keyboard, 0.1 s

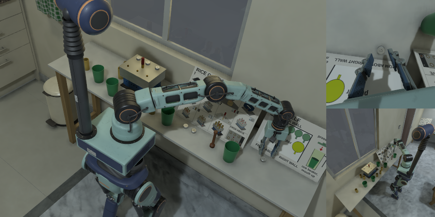R 596 1238 1030, 0 100 -1, -97 0 23, 47. Base. Camera 1308, 4 69 72, 100 -6 0

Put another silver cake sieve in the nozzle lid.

> f14
